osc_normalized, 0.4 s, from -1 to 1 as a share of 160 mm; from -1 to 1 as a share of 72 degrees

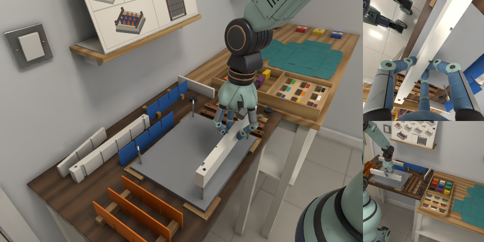R 301 -52 126, 1 6 -100, 100 -2 1, 16, tips 0 -24 146, 8 9 141, -8 9 141. Base. Camera 115 436 554, 46 -65 -61, -82 -57 -2

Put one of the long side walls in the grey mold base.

[-0.001, 0.000, -0.051, 0.000, 0.000, 0.000, 0.99, 0.000, 0.000, 0.000, 0.008, -0.004, -0.001, -0.006, -0.007, 0.001, 0.000, 0.000, 0.000]
